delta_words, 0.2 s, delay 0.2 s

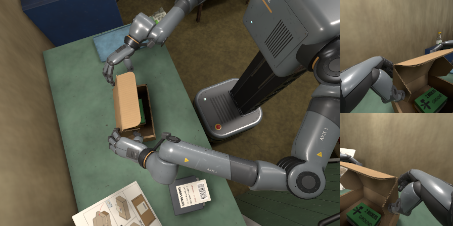R -203 694 349, -6 78 -62, -89 -33 -32, 46, tips 17 15 124, 26 78 125, 6 78 125, -15 79 121. L -166 695 136, -26 78 57, 94 33 -1, 47, tips 17 -15 123, 26 -78 125, 6 -78 124, -15 -78 121. Base. Camera 1657, -1 96 29, 100 1 0

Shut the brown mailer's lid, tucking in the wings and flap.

R right 18 down 29 away 2 tipnear 2 ccw 1 tipleft 10 close 2t501501500i500498499m500500500r500500500 L right 20 down 29 away 2 tipnear 2 tipleft 10 close 2t500499501i500502500m500499500r500501500
